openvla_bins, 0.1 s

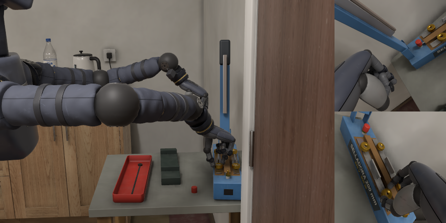R 154 153 1206, 7 96 26, 84 -20 50, 9, tips 19 31 123, 15 66 124, 6 45 63, -10 42 56, -22 41 51. L 111 14 1476, 2 97 24, -99 0 11, 0, tips 21 -44 80, 18 -47 124, 6 -43 74, -10 -40 66, -23 -38 59. Base. Camera 525, -2 -97 -24

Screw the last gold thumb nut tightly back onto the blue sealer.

128 128 128 128 128 128 19 128 128 128 128 128 128 128 128 128 128 128 128 128 128 128 128 128 128 128 128 128 0 128 128 128 128 128 128 128 128 128 128 128 128 128 128 128 128 128 128
